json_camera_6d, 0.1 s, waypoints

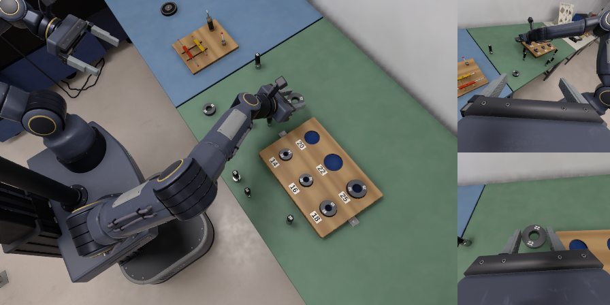R 201 -163 945, 72 -24 65, 57 73 -37, 52. L -329 -256 818, 88 42 24, -24 81 -53, 110. Base. Camera 925, -13 -37 -92
{"right": {"position": [0.201, -0.163, 0.945], "rotation": [0.387, -0.639, -0.665, 0.572, 0.732, -0.371], "gripper": 0.052}, "left": {"position": [-0.329, -0.256, 0.818], "rotation": [0.416, -0.405, -0.814, -0.244, 0.813, -0.529], "gripper": 0.110}, "base": [0.000, 0.000, 0.000]}

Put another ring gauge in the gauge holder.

{"right": {"position": [0.237, -0.104, 0.914], "rotation": [0.407, -0.611, -0.679, 0.520, 0.766, -0.378], "gripper": 0.042}, "left": {"position": [-0.329, -0.255, 0.818], "rotation": [0.416, -0.404, -0.815, -0.243, 0.814, -0.528], "gripper": 0.110}, "base": [0.000, 0.000, 0.000]}
